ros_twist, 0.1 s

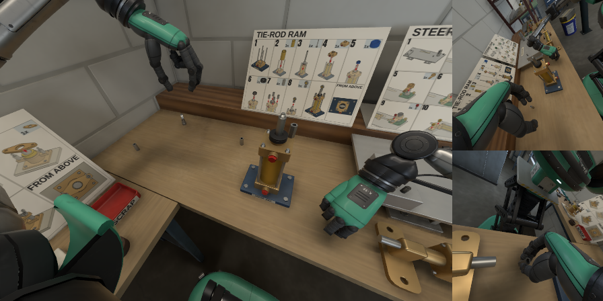R 366 -133 852, 1 1 -100, -85 52 0, 6, tips 16 35 124, 23 54 125, 6 57 125, -9 40 59, -21 40 53. L 437 290 1122, 1 0 -100, -35 94 -1, 40, tips 15 -20 125, 23 -74 125, 6 -75 126, -10 -41 66, -22 -39 60. Base. Head 24 36. Camera 153 36 1257, 63 33 -71, 40 -91 -7

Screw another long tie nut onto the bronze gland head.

right_twist: {linear: {x: -0.001, y: 0.002, z: 0.093}, angular: {x: 0.00, y: 0.00, z: -0.09}}
right_gripper: {position: 0.000}
right_thumb: {thumb_x: 0.000, thumb_y: 0.000, thumb_z: 0.000}
right_index: {index_x: 0.000, index_y: 0.000, index_z: 0.000}
right_middle: {middle_x: 0.000, middle_y: 0.000, middle_z: 0.000}
right_ring: {ring_x: 0.000, ring_y: 0.000, ring_z: 0.000}
right_little: {little_x: -0.002, little_y: 0.006, little_z: -0.012}
left_twist: {linear: {x: 0.000, y: 0.000, z: 0.000}, angular: {x: 0.00, y: 0.00, z: 0.00}}
left_gripper: {position: 0.040}
left_thumb: {thumb_x: 0.000, thumb_y: 0.000, thumb_z: 0.000}
left_index: {index_x: 0.000, index_y: 0.000, index_z: 0.000}
left_middle: {middle_x: 0.000, middle_y: 0.000, middle_z: 0.000}
left_ring: {ring_x: 0.000, ring_y: 0.000, ring_z: 0.000}
left_little: {little_x: 0.000, little_y: 0.000, little_z: 0.000}
cmd_vel: {linear: {x: 0.000, y: 0.000}, angular: {z: 0.00}}
head: {pan: 0.00, tilt: 0.00}
